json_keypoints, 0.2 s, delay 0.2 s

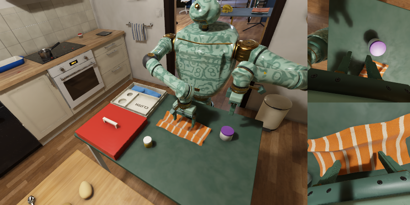R 500 65 43, 0 1 -100, -3 -100 -1, 98. L 396 274 133, 0 -1 -100, 100 2 0, 37. Base. Camera 1042 295 681, -61 -47 -64, -54 83 -10
{"right": {"points": [500.2, 64.0, 163.0, 502.3, 124.2, 43.7, 498.6, 6.7, 42.3]}, "left": {"points": [396.1, 274.6, 253.2, 424.0, 274.3, 133.1, 367.4, 273.4, 133.3]}, "base": [0.0, 0.0, 0.000]}

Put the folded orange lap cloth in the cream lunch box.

{"right": {"points": [499.3, 61.6, 132.1, 501.4, 121.7, 12.8, 497.6, 4.2, 11.4]}, "left": {"points": [396.2, 274.5, 253.2, 424.1, 274.2, 133.1, 367.5, 273.3, 133.3]}, "base": [-0.2, -0.2, 0.000]}
